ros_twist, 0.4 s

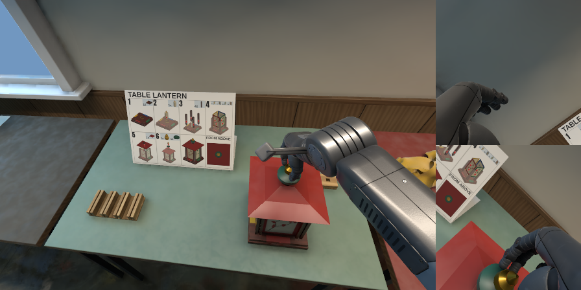R 398 -514 295, -1 -1 -100, 99 -13 -1, 30, tips 15 24 125, 24 70 126, 6 69 125, -10 41 63, -22 39 56. L 548 63 586, 47 -17 -87, -81 30 -50, 96, tips 15 12 123, 21 -106 124, 4 -106 125, -13 -107 122, -28 -104 102. Base. Camera 101 -330 750, 66 -4 -75, -13 -99 -6

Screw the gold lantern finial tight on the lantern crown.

right_twist: {linear: {x: 0.001, y: -0.005, z: -0.001}, angular: {x: 0.00, y: 0.00, z: 1.53}}
right_gripper: {position: 0.031}
right_thumb: {thumb_x: 0.000, thumb_y: 0.000, thumb_z: 0.000}
right_index: {index_x: 0.000, index_y: 0.000, index_z: 0.000}
right_middle: {middle_x: 0.000, middle_y: 0.000, middle_z: 0.000}
right_ring: {ring_x: 0.000, ring_y: -0.001, ring_z: 0.003}
right_little: {little_x: 0.001, little_y: -0.001, little_z: 0.009}
left_twist: {linear: {x: 0.001, y: 0.000, z: 0.000}, angular: {x: 0.00, y: 0.00, z: 0.00}}
left_gripper: {position: 0.096}
left_thumb: {thumb_x: 0.000, thumb_y: 0.000, thumb_z: 0.000}
left_index: {index_x: 0.000, index_y: 0.000, index_z: 0.000}
left_middle: {middle_x: 0.000, middle_y: 0.000, middle_z: 0.000}
left_ring: {ring_x: 0.000, ring_y: 0.000, ring_z: 0.000}
left_little: {little_x: 0.000, little_y: 0.000, little_z: 0.000}
cmd_vel: {linear: {x: 0.000, y: 0.000}, angular: {z: 0.000}}
